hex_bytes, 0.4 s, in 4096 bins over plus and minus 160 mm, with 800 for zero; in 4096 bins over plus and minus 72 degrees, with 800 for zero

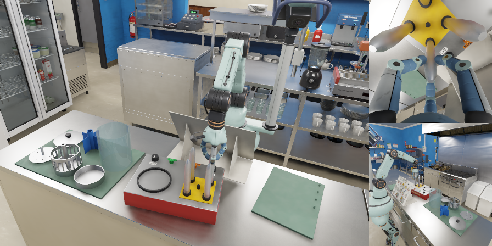R 129 628 808, 0 100 1, 9 -1 100, 19, tips 0 -17 146, 15 9 147, -16 9 146. Base. Camera 852, 2 50 86, 100 -3 0

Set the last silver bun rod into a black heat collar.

80180080580180560FC538007928078638368097AB829808800800800
